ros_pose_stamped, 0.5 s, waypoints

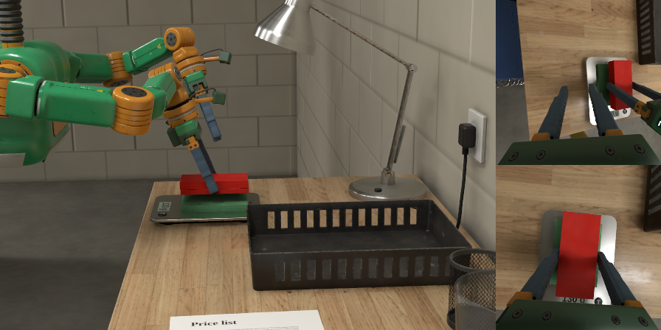R 419 40 68, 37 0 -93, -1 -100 0, 65. L 426 194 133, 33 -33 -89, 2 -94 35, 36. Camera 457 -1525 504, 2 97 -25, 100 -3 -2
right_pose: {position: {x: 0.4193, y: 0.0396, z: 0.0683}, orientation: {x: 0.982, y: -0.002, z: 0.190, w: 0.001}}
right_gripper: {position: 0.0648}
left_pose: {position: {x: 0.4259, y: 0.1937, z: 0.1330}, orientation: {x: 0.970, y: 0.038, z: 0.163, w: 0.176}}
left_gripper: {position: 0.0363}

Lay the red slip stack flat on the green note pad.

right_pose: {position: {x: 0.4202, y: 0.0419, z: 0.0479}, orientation: {x: 0.982, y: 0.000, z: 0.189, w: 0.001}}
right_gripper: {position: 0.0549}
left_pose: {position: {x: 0.4259, y: 0.1930, z: 0.1331}, orientation: {x: 0.970, y: 0.041, z: 0.164, w: 0.173}}
left_gripper: {position: 0.0362}
